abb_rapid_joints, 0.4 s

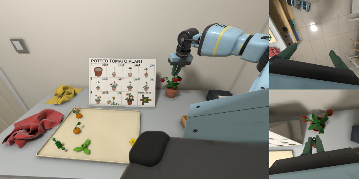R joints 83 122 -53 95 -80 80 35, 270 -725 200, 15 -21 -97, -82 -57 0, 13. L joints 19 138 37 90 139 -104 28, 412 339 412, 0 0 -100, 0 100 0, 110. Torso joints 362. Base. Head -60 32. Camera 174 -78 465, 42 -74 -53, -87 -50 0
T_ROB_R: MoveAbsJ [82.8,121.5,-53.1,94.7,-79.7,79.7,35.3], vmax, fine, tool0;
T_ROB_R: g_MoveTo 13.3;
T_ROB_L: MoveAbsJ [19.5,138.1,37.5,90.5,139.1,-103.8,28.2], vmax, fine, tool0;
T_ROB_L: g_MoveTo 110.0;
Set_torso [361.6];
Set_base [0.0,0.0,0.0];
Set_head [-60.1,31.9];

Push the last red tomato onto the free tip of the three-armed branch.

T_ROB_R: MoveAbsJ [85.8,123.7,-61.6,95.8,-81.5,71.6,32.7], vmax, fine, tool0;
T_ROB_R: g_MoveTo 0.3;
T_ROB_L: MoveAbsJ [19.4,138.2,37.4,90.6,139.1,-103.8,28.2], vmax, fine, tool0;
